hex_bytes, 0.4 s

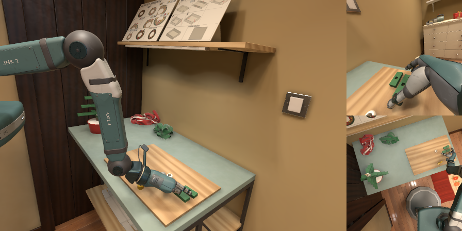R 51 465 597, 52 60 61, 76 0 -65, 68, tips 15 -10 124, 15 103 125, 7 43 74. Base. Camera 520, 2 30 95, 100 -8 0

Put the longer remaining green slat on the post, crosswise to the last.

7058438FE8008008004AC800800800800800800800800800800800800
